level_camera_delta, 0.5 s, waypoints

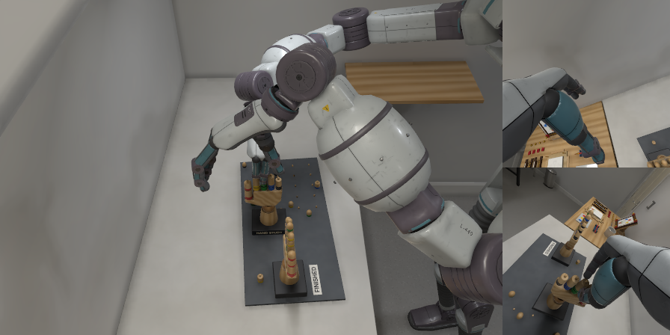R -19 979 987, -1 100 -1, -4 -2 -100, 12, tips 21 35 153, 23 80 155, 9 55 89. L -53 645 655, 0 100 0, 99 0 13, 119, tips 22 14 152, 30 -130 154, 6 -130 154. Base. Camera 1215, -4 69 72, 100 5 0

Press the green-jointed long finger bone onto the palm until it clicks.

R500475520487500500500t500500500i500500500m500500503 L500500500 B500500500
